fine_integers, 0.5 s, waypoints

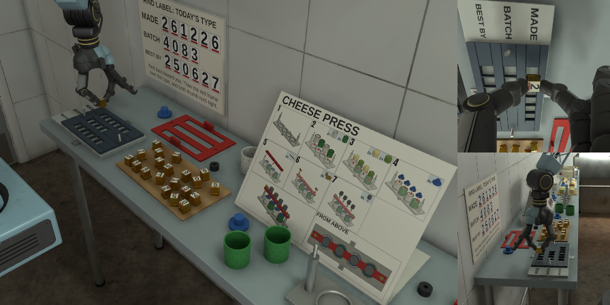R 594 455 84, 5 0 -100, 100 -3 5, 12, tips 0 -19 175, 30 103 174, 0 16 178, -30 103 174. Camera -25 -728 735, 59 58 -56, 71 -71 1
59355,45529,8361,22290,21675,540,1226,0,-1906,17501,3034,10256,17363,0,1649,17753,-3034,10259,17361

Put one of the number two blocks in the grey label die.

59354,45527,5561,22285,21704,529,0,0,140,16633,3034,10860,16936,0,-1573,16116,-3034,10863,16934
